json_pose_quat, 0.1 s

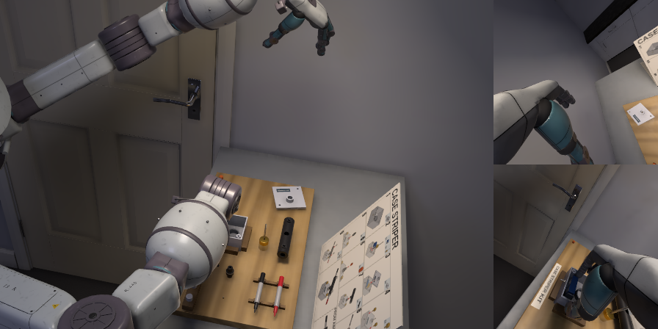R 733 -21 76, 2 5 -100, 37 93 5, 38, tips 21 19 153, 21 101 154, 9 54 93. L 939 195 477, -16 34 -93, -99 -4 16, 119, tips 21 14 152, 30 -130 154, 6 -130 154. Base. Camera 548 -1090 1157, 17 76 -63, 98 -17 6
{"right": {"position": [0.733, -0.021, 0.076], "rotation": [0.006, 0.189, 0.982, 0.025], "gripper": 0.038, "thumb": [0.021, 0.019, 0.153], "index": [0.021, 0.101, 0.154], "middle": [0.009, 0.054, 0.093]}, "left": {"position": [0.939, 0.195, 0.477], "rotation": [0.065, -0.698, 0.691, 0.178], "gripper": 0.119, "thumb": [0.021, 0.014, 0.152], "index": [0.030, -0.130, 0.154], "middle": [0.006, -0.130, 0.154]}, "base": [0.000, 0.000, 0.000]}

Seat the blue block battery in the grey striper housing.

{"right": {"gripper": 0.020, "thumb": [0.022, 0.035, 0.151], "index": [0.023, 0.083, 0.153], "middle": [0.009, 0.054, 0.089]}, "left": {"position": [0.940, 0.195, 0.477], "thumb": [0.021, 0.013, 0.152]}}
